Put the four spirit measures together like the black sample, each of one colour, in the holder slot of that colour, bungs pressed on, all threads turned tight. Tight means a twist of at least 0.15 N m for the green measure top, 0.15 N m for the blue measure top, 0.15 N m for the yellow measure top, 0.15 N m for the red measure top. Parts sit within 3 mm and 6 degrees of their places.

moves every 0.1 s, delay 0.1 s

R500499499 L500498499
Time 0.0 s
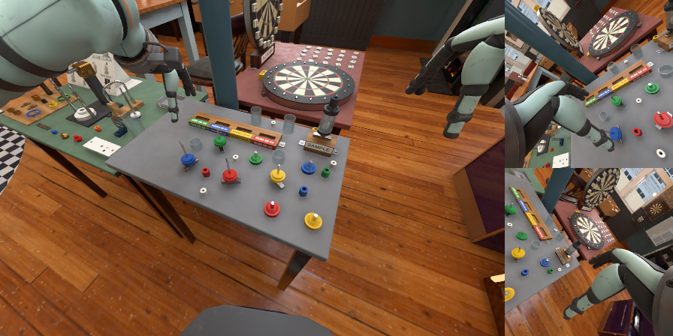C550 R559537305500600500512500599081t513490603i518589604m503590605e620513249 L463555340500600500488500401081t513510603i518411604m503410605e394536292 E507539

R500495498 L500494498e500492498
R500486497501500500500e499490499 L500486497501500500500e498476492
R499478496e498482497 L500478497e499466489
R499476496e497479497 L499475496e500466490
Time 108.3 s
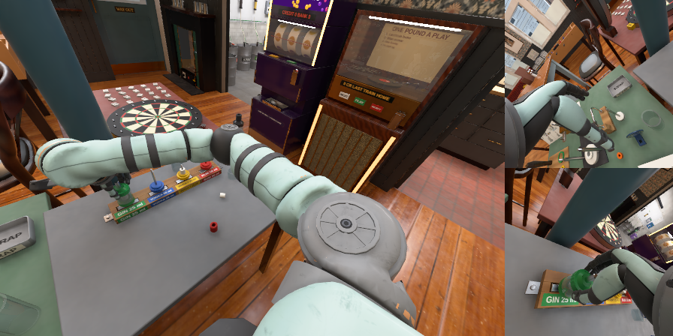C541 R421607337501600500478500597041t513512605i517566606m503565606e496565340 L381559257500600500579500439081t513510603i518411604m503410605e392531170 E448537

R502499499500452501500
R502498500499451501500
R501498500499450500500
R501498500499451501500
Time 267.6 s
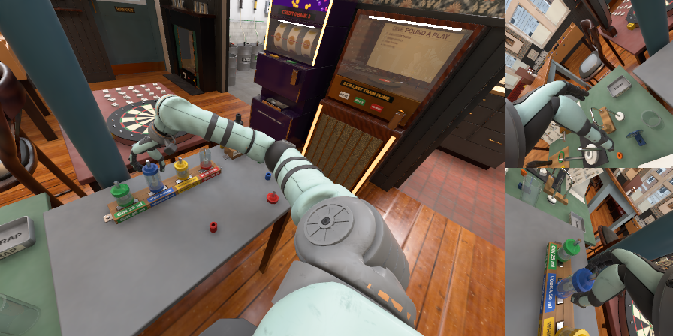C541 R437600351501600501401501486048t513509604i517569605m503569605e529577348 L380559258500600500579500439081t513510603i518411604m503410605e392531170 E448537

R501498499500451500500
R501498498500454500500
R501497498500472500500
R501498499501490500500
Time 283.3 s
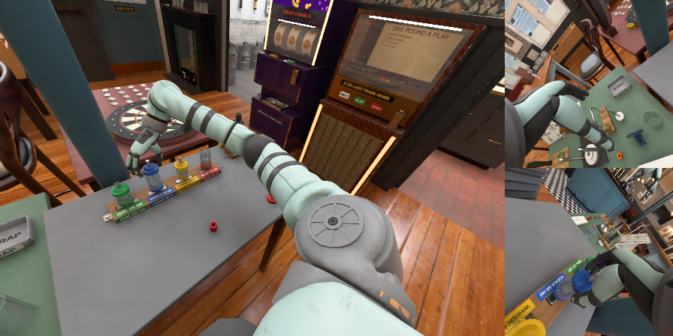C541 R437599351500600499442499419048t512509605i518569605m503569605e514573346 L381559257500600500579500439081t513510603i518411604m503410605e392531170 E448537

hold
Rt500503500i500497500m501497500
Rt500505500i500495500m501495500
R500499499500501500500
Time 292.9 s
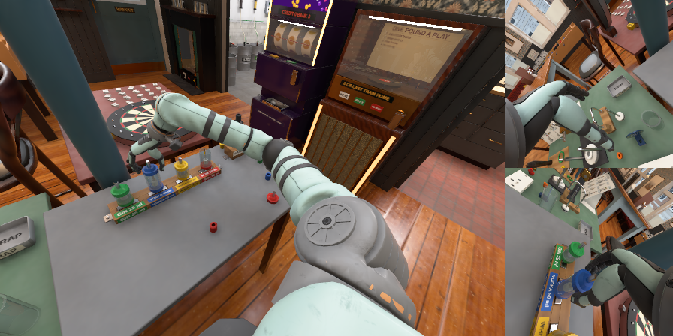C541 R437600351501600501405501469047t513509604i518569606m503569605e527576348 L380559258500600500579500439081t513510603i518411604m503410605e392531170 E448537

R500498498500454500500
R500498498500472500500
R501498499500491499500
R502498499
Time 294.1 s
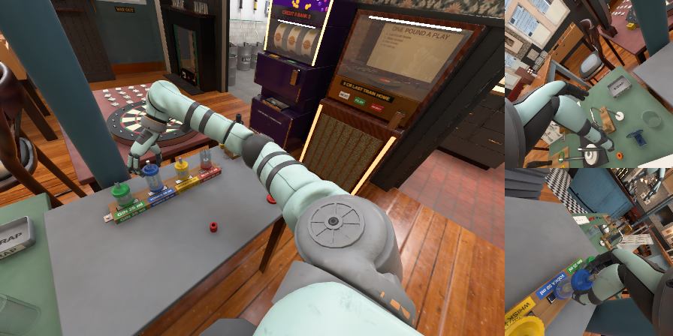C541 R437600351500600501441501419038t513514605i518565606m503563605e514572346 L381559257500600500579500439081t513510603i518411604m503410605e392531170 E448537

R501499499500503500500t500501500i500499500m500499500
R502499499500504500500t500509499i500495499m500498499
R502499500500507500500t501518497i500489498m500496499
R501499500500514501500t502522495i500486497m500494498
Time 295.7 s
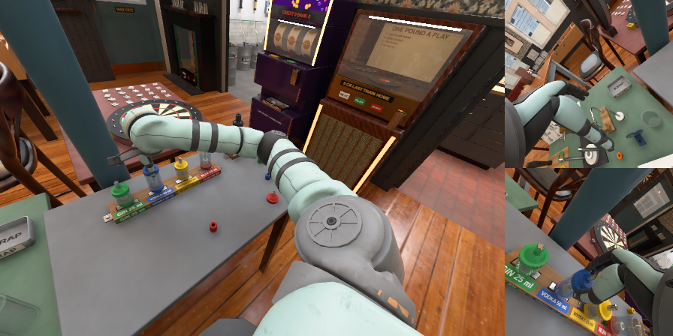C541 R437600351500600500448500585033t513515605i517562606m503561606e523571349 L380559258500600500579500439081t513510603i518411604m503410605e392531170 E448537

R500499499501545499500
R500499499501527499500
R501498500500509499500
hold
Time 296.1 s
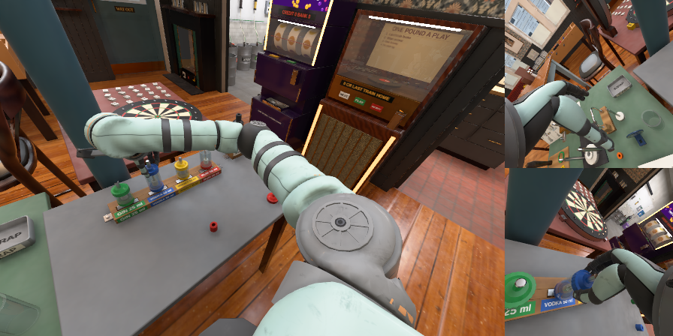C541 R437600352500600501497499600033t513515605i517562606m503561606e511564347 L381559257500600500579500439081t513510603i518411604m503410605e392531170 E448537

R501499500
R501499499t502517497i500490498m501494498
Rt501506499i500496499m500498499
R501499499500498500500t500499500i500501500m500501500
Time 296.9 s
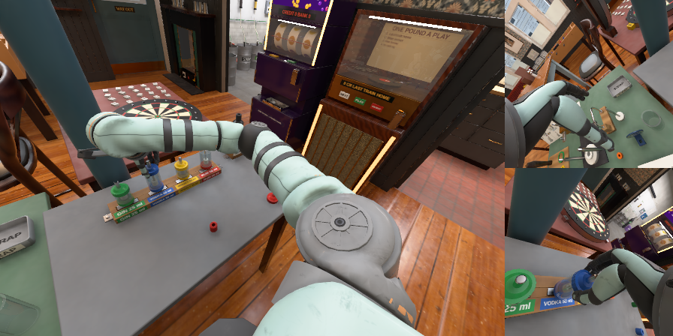C541 R437600351500600500490500599038t513513605i517565606m503563606e511565347 L381559257500600500579500439081t513510603i518411604m503410605e392531170 E448537

R501499499500466500500i500505500
R501499499500456500500t500497500
R502498500500452501500t500499500i500501500
R502498500499450501500
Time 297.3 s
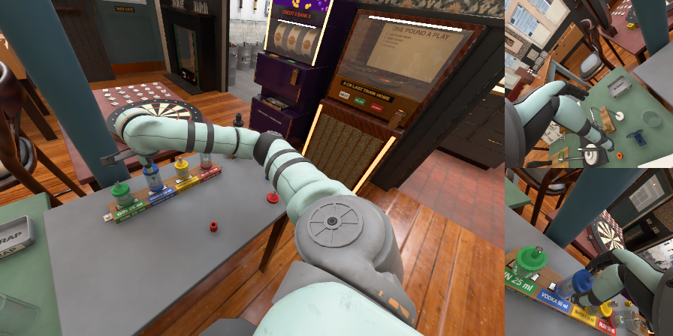C541 R437600351501600500439500579048t512509605i517569606m503569606e521571348 L381559257500600500579500439081t513510603i518411604m503410605e392531170 E448537

R501498499499450500500
R500498499500451500500t500501500
R500498500499451501500
R501499500499451501500e491508497
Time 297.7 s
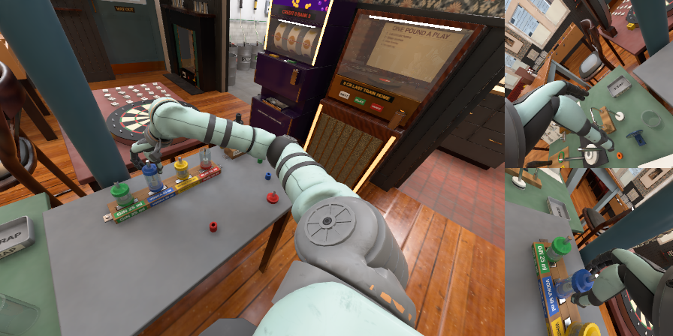C541 R437600351501600501401501515048t512509605i517569606m503569606e530574349 L381559257500600500579500439081t513510603i518411604m503410605e392531170 E448537

R501498499499451500500
R500498499499451500500
R500498499499450500500
R501498498500454500500
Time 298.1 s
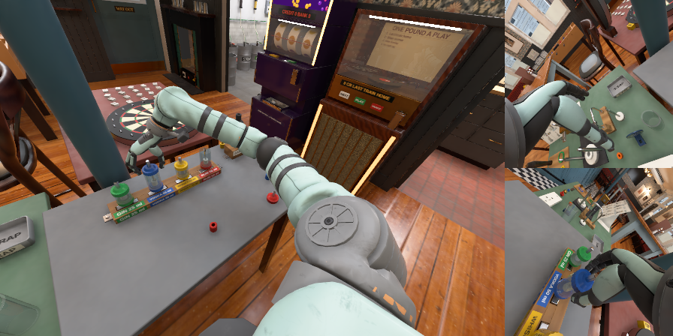C541 R437600351500600500418500443047t512510605i517569606m503569606e524575348 L381559257500600500579500439081t513510603i518411604m503410605e392531170 E448537

R501498498501472500500
R501498499501490500500
hold
hold
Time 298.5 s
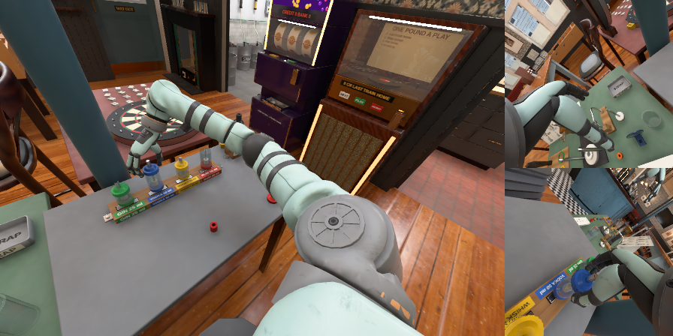C541 R437600351499600500443500418047t512510605i517569606m503569606e514572346 L381559257500600500579500439081t513510603i518411604m503410605e392531170 E448537

hold
hold
R500499498t500505500i500495500m500494500
R500499498500501499500
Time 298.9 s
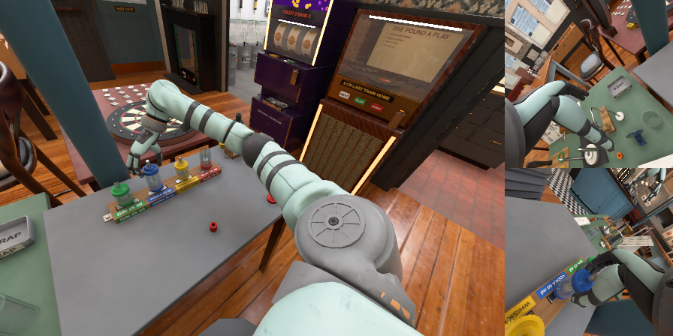C541 R437600351500600501443500418047t512510605i517569606m503569606e514572346 L381559257500600500579500439081t513510603i518411604m503410605e392531170 E448537

Ri500495500
R501499499500501500500t500504500i500494500m500494500
R501499499500502500500t500499500i500494500m500494500
R501499499500503500500i500499500m500494500
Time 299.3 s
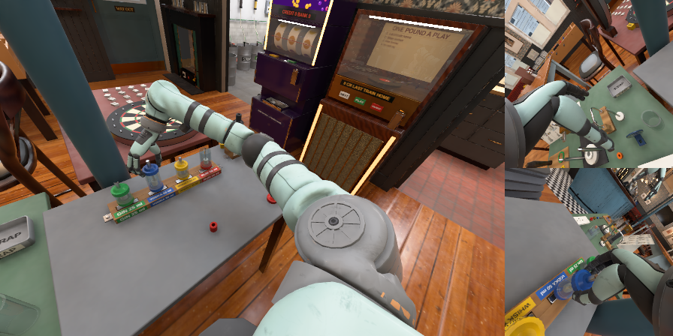C541 R437600351501600501441501419037t512513605i518564606m503562606e514572346 L381559257500600500579500439081t513510603i518411604m503410605e392531170 E448537

R501499500500504500500t501505499i500497499m500499499
R501499500500507500500t501515498i500493499m500498499
R501499500500515500500t502522496i500488497m500496498
R501498499500523500500t501516497i500490498
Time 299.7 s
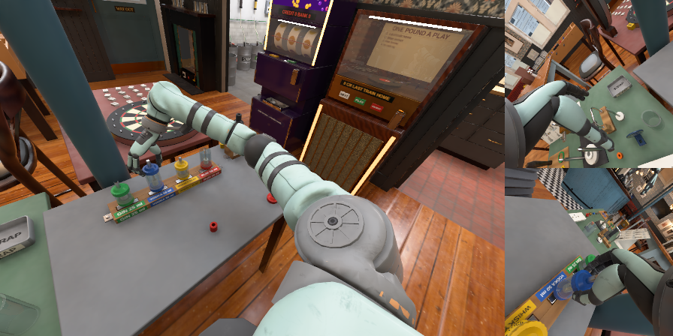C541 R437600351501600500433501425035t512514604i518562606m503561605e516572346 L381559257500600500579500439081t513510603i518411604m503410605e392531170 E448537

R501499499500534501500t502516497i499489497m501494498e523509502
R501499499500543501500t502517496i499488497
R501498499500547500500t502520496i499487497m501493498
R501499499500548500500t503522495i499486497e517497503
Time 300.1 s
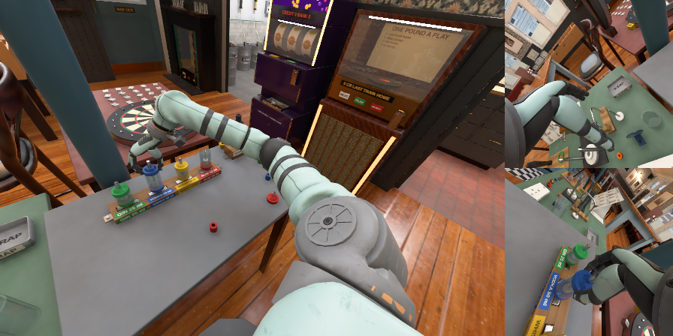C541 R436600351501600500404501472034t512514604i518561605m504560605e526575348 L380559257500600500579500439081t513510603i518411604m503410605e392531170 E448537

R501499500501547501500
R500498499501547501500
R500498499500548500500
R500498499500548500500
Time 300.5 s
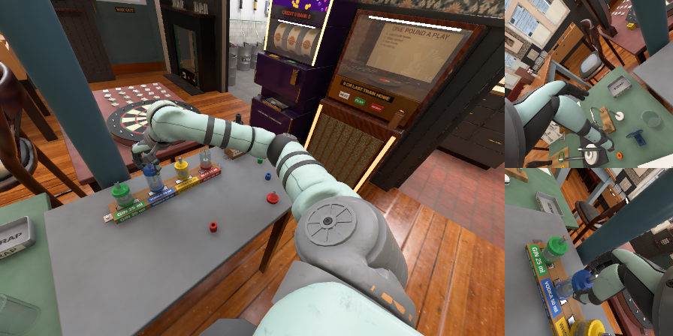C541 R436600351501600500410501544034t513515604i518561605m504560605e530572349 L380559258500600500579500439081t513510603i518411604m503410605e392531170 E448537

R500499499501548500500e471496497
R501499499501548500500
R501498499500548499500
R500498499501544499500
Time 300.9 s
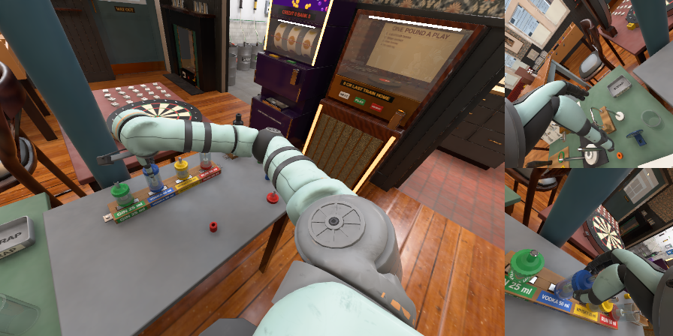C541 R437600351500600499463501593034t513515604i518561605m504560605e520569349 L380559257500600500579500439081t513510603i518411604m503410605e392531170 E448537

R500498499501527499500
hold
hold
hold
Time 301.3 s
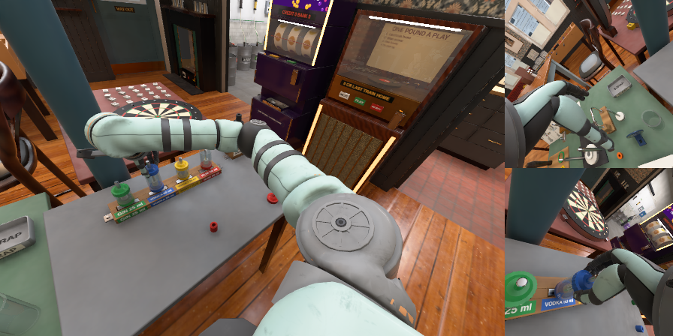C541 R437600351500600500495500600034t512515604i518561605m504560605e511564347 L381559257500600500579500439081t513510603i518411604m503410605e392531170 E448537

hold
Rt503517497i499489498m500494499
R501498499500499500500t501506499i500496499m500498499
R501498499500497500500t500499500i500501500m500501500
R502498499500494500500t500499500i500501500m500501500
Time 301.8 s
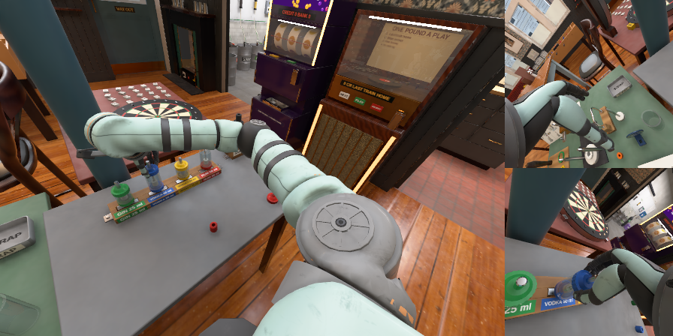C541 R437600351501600500494500600034t512515604i518562606m503561606e510564347 L381559257500600500579500439081t513510603i518411604m503410605e392531170 E448537

R502498500500488500500t500498500i500502500m500502500
R501498500500480500500t500498500i500502500m500502500
R501498499500469500500t500495500i500506500m500507500
R502498499499460501500
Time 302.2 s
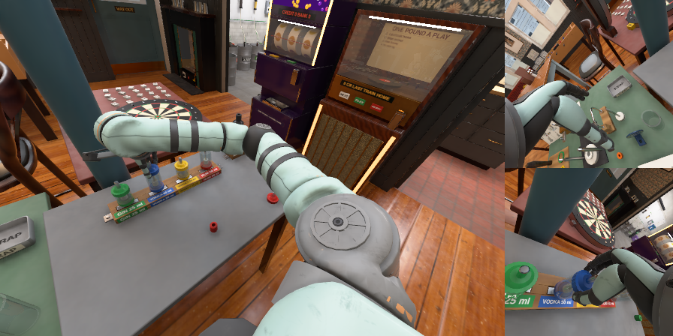C541 R437600351501600500475500597039t512512605i518564606m503563606e515567348 L381559257500600500579500439081t513510603i518411604m503410605e392531170 E448537

R502499500499457501500t501497500
R501498500500460501500t501500500
R501498500500475501500
R501498500500491501500
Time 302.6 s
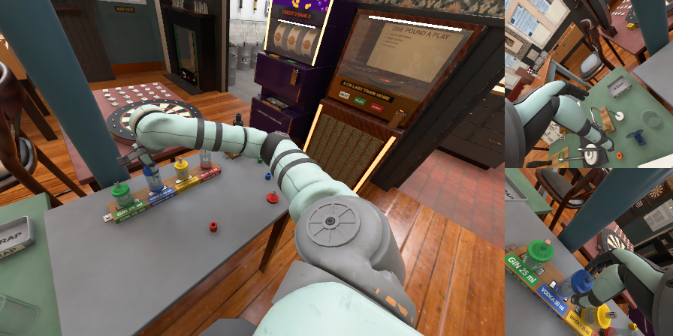C541 R437600351501600500424501565048t512508605i518569606m503569606e526572349 L381559257500600500579500439081t513510603i518411604m503410605e392531170 E448537

hold
hold
hold
hold
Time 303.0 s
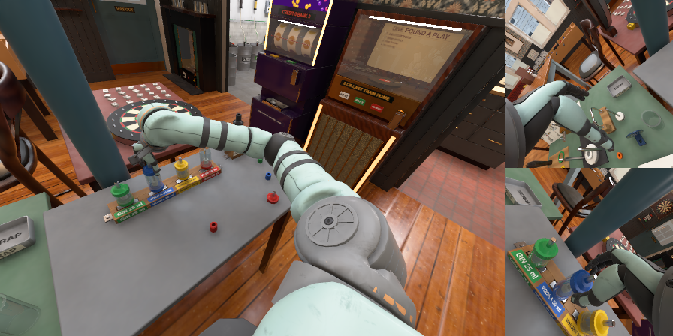C541 R437600352500600500419500558048t512509605i518569606m503569606e528572349 L381559257500600500579500439081t513510603i518411604m503410605e392531170 E448537

R501499499t500505500i500496500m500495500
R501499498
R501499498500501500500t500505500i500495500m500495500
R501499499t500505500i500495500m500494500
Ri500494500m500494500
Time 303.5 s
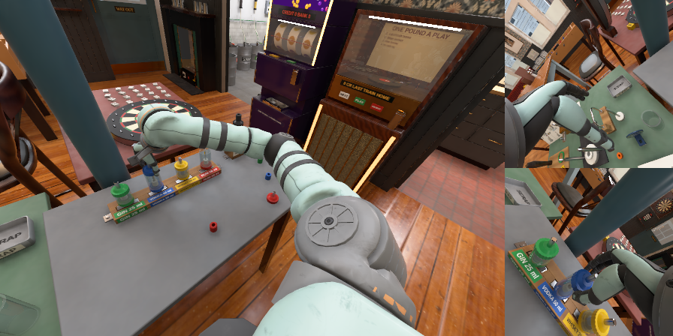C541 R437600351500600500419500559039t513513605i518565606m503564606e528572349 L381559257500600500579500439081t513510603i518411604m503410605e392531170 E448537

R501499499500501500500t500499500i500499500m500494500
Rt501506499i500495499m500498499
R501499499500501500500t502521496i499488497m500495498
R501499500500502500500t503534489i499480494m500491496
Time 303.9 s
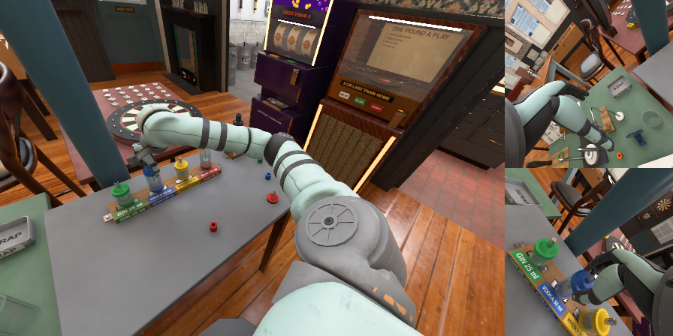C541 R437600351500600500420500560036t513513605i518562605m503561606e528572349 L380559257500600500579500439081t513510603i518411604m503410605e392531170 E448537

R501498500500504500500t503536487i499478493m500489496
R501498499500511500500t503535487i499477493m501487496
R501498499500517500500
R501498499500520500500t503527492i499481495m501489497
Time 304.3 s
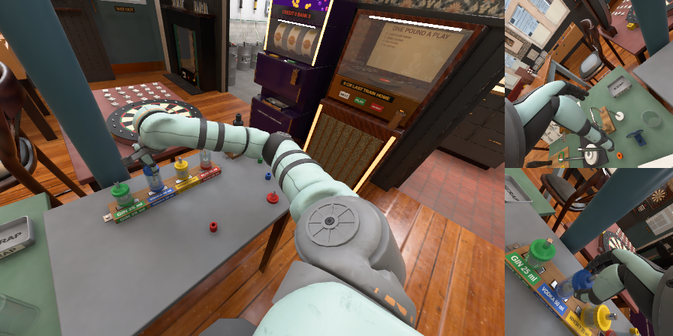C541 R437600351500600500428500569033t512517604i518562605m503561605e527572349 L381559257500600500579500439081t513510603i518411604m503410605e392531170 E448537

R501498499500521500500t504526492i499482495
R501499499500520500500t505529490i498480494m500487496
R501499499501520500500t506533488i498478493m500486495
R501498499500520500500t507534487i498477493
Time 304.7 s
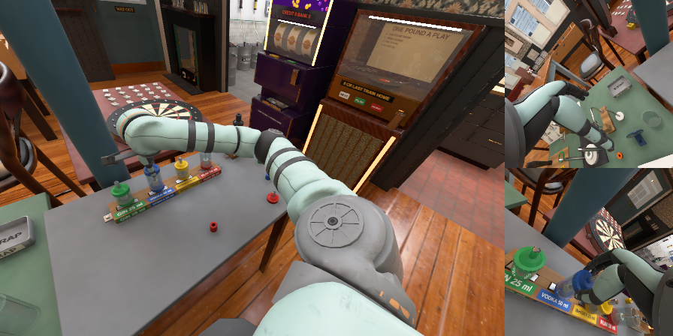C541 R437600351500600500453500588033t510516604i519562605m503561606e521570349 L381559257500600500579500439081t513510603i518411604m503410605e392531170 E448537

R501498499500520499500
R501499499500515499500t509534487
R501498499500509500500
R502498499500507500500
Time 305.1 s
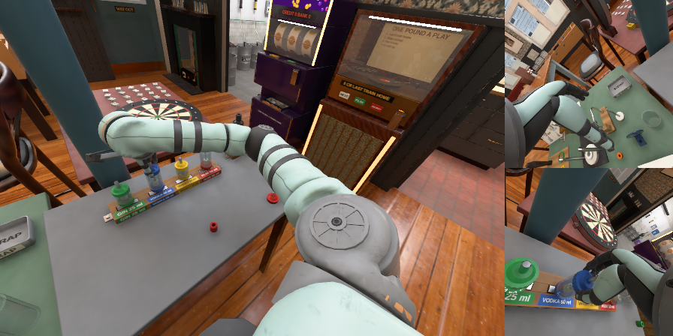C541 R437600351500600500476500597033t509516604i520561605m503561606e515567348 L381559257500600500579500439081t513510603i518411604m503410605e392531170 E448537

R502498499500508500500
R501498499500508500500t511535487
R501499499500507500500
R501498499500507500500
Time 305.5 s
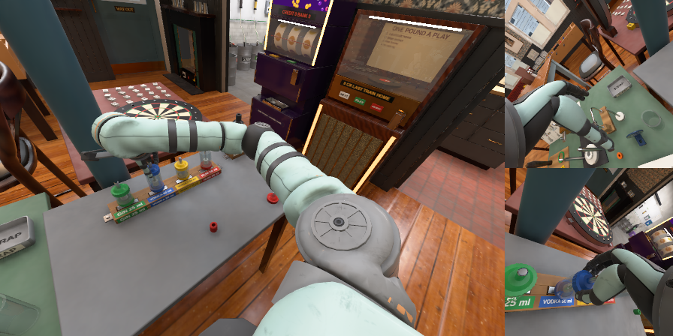C541 R437600351500600500486500599033t509516604i520561605m504561606e513565347 L381559257500600500579500439081t513510603i518411604m503410605e392531170 E448537

R501498499500507500500
R501498499500508500500
R501498499500508500500t513535487m500485495
R501499499500507500500
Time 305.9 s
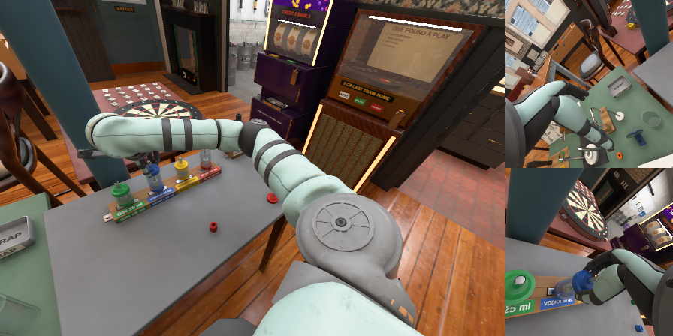C541 R437600351500600500496500600033t509516604i519561605m504562606e511563347 L381559257500600500579500439081t513510603i518411604m503410605e392531170 E448537

R501498499500507500500
hold
Rt513535486
R501498499499502500500
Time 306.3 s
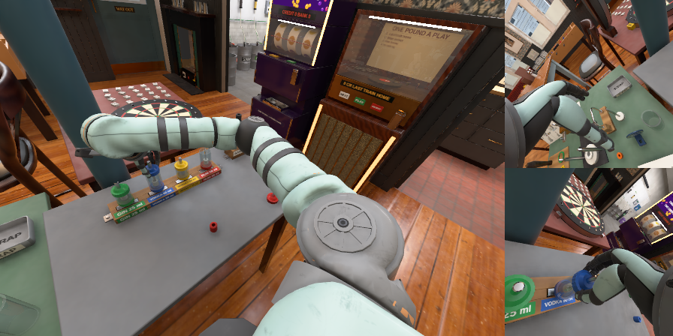C541 R437600351500600500503500600033t509516604i519561605m504561606e509561347 L381559257500600500579500439081t513510603i518411604m503410605e392531170 E448537

hold
R501498499500501500500t514536486
Rt511528491i498483495m499489496
Rt504510499i499494499m500496499
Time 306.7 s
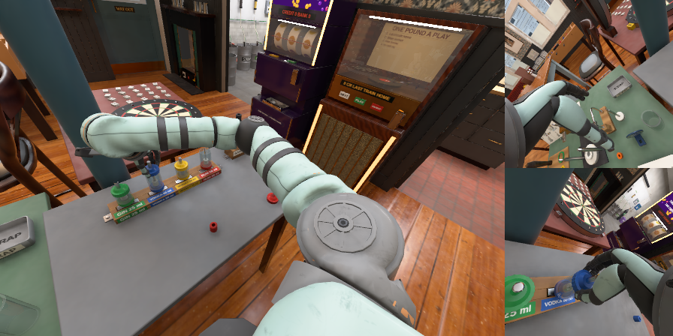C541 R437600351500600500503500600033t510516604i519561605m504561606e509561346 L381559257500600500579500439081t513510603i518411604m503410605e392531170 E448537

Rt499500500i500501500m500501500
Rt500499500i500501500m500501500
Rt501499500i500502500m500502500
Rt501498500i500502500m500502500
Rt501494499i500505500m500505500
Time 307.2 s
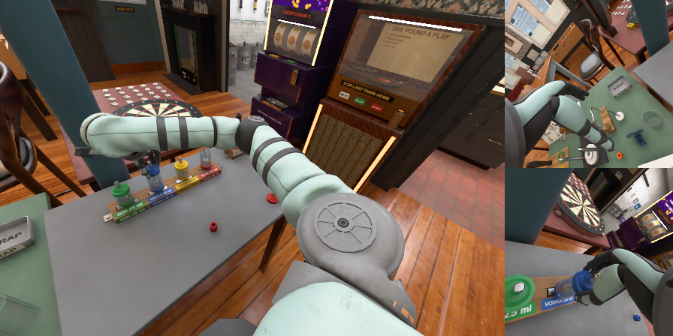C541 R437600351500600500503500600037t509514604i520563605m504564606e509561347 L381559257500600500579500439081t513510603i518411604m503410605e392531170 E448537

Rt502492500i499509500m500509500
Rt502495500i499507500m499506500
Rt502498501i499503500m499502500
Rt502501500
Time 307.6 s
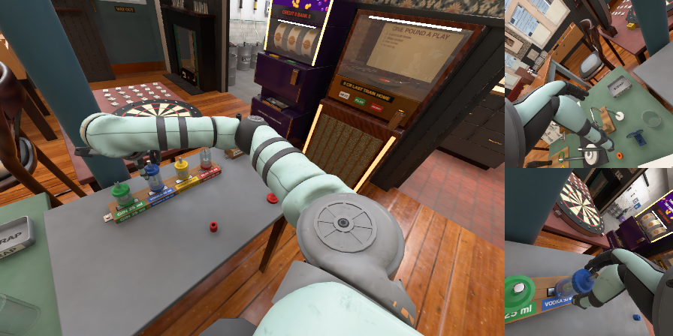C541 R437600351500600500504500600051t511507604i519571606m504571606e509561347 L381559257500600500579500439081t513510603i518411604m503410605e392531170 E448537

Ri499499500
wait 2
Rm500500499
hold
R501499499e498512497
Re497523495
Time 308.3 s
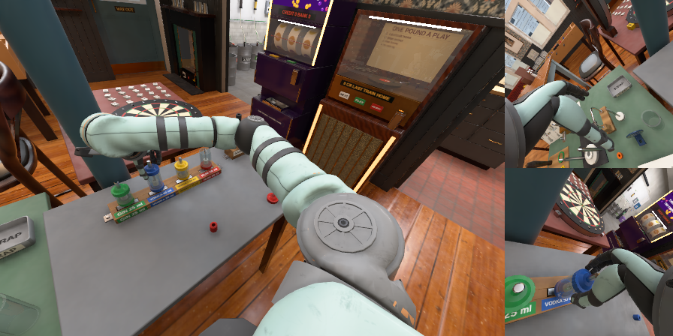C541 R437600351501600500504500600050t513508604i518570606m503570605e509561347 L381559257500600500579500439081t513510603i518411604m503410605e392531170 E448537

Re496528493
Re495527492
hold
Re497508496
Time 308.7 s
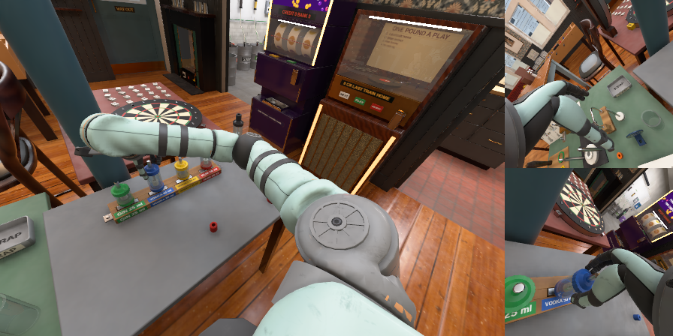C541 R437600351500600499504501600050t513508604i518570606m503570605e508571344 L381559257500600500579500439081t513510603i518411604m503410605e392531170 E448537

hold
hold
hold
R503493499500499500500e501493503
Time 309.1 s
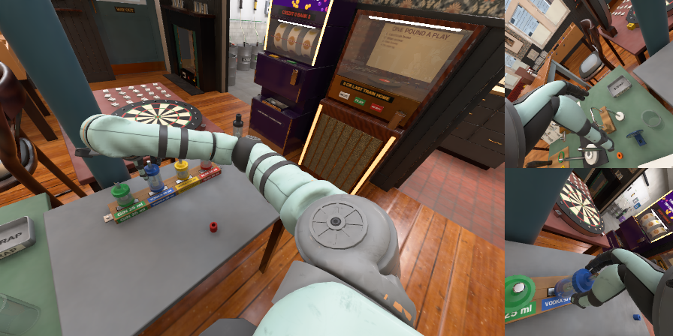C541 R437600351501600500504500600050t513508604i518570606m503570605e507573344 L380559257500600500579500439081t513510603i518411604m503410605e392531170 E448537

R506488500500497500500e506486507
R514490500500494500500e515490508
R522495500500490500500e525497509
R528499500500486500500e535499510
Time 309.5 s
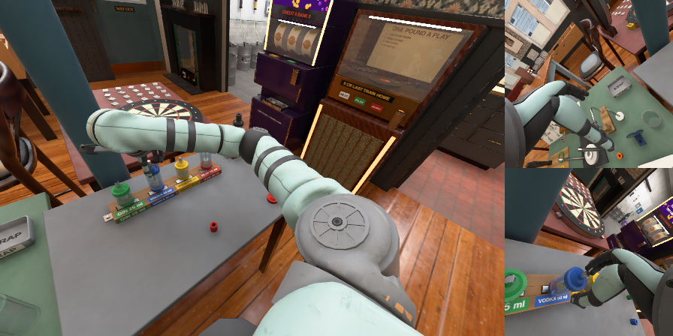C541 R441597351501600500497500600050t513508604i518570606m503570605e512568346 L381559257500600500579500439081t513510603i518411604m503410605e392531170 E448537

R532502500499484500500e542503509
R533502501499483500500
R534503501499482500500
R535503501500482500500
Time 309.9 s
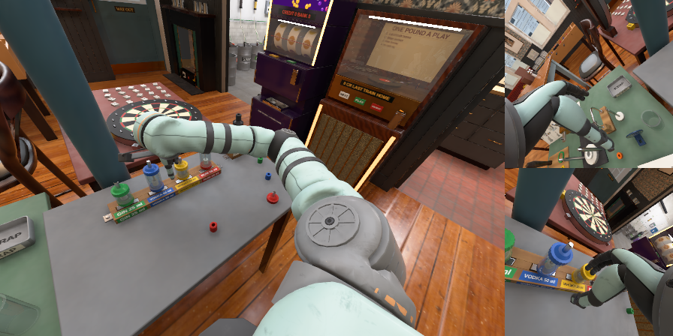C541 R455598352500600500472500596050t513508604i518570606m503570605e529570350 L381559257500600500579500439081t513510603i518411604m503410605e392531170 E448537

R535504501500482499500
R534504501499482499500
R534504500499482500500e549500489
R534504500500482500500
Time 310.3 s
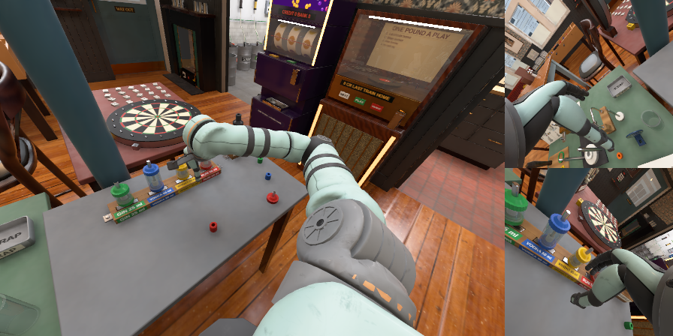C541 R470601352500600499446501584050t513508604i518570606m503570605e552571348 L380559257500600500579500439081t513510603i518411604m503410605e392531170 E448537

R534505500500482500500
R534505500500482500500
R534505500500482499500e542497478
R534505500500482499500e538508475
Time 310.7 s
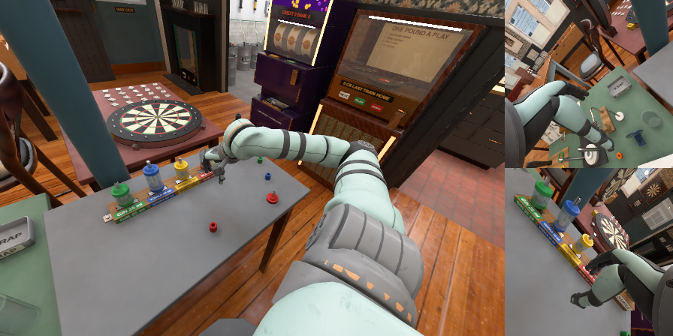C541 R484603353500600500425500566050t513508604i518570606m503570605e574568341 L380559258500600500579500439081t513510603i518411604m503410605e391531170 E448537

R535505501500482500500e534514472
R535505501500482499500e529516472
R535506500500482499500e524517472
R535506500499482499500e520516474
